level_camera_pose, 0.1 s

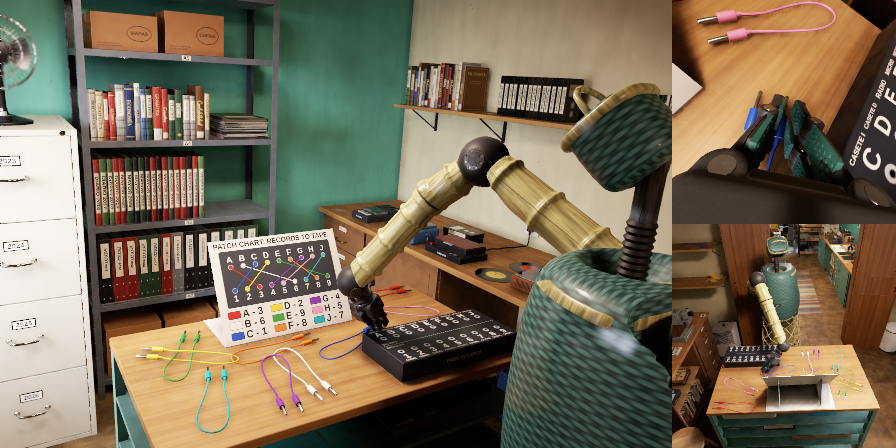R 167 719 1535, 40 76 51, 79 -1 -61, 13. Camera 1575, 1 26 97, 100 -5 0
R542680634540576551579499439013

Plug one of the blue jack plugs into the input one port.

R542673633540577550578500438000
